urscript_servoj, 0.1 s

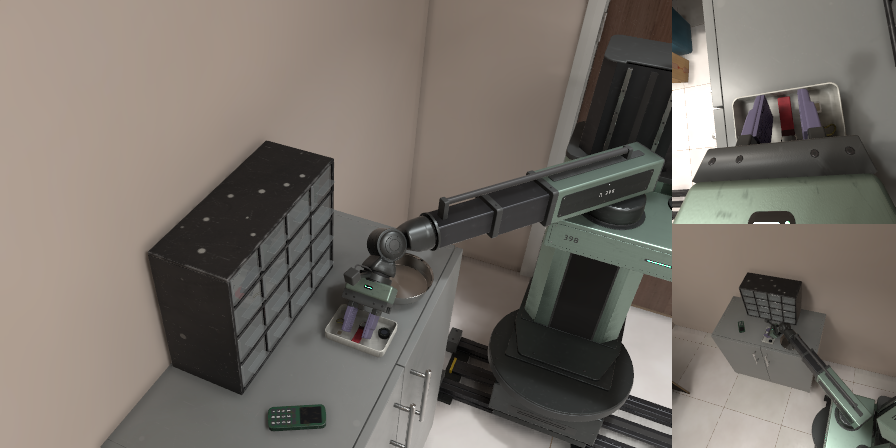R joints 39 120 120 35 -55 129, 682 -405 31, 74 0 -67, 0 -100 0, 34. Torso joints 484. Base. Camera 1527 -57 1035, -71 -33 -63, -44 90 1
servoj([0.6847, 0.120, 0.120, 0.6135, -0.9564, 2.2537])
rq_move(164)
set_torso([0.484])
set_base([0.000, 0.000, 0.0000])

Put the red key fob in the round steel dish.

servoj([0.6803, 0.122, 0.122, 0.5843, -0.9718, 2.2732])
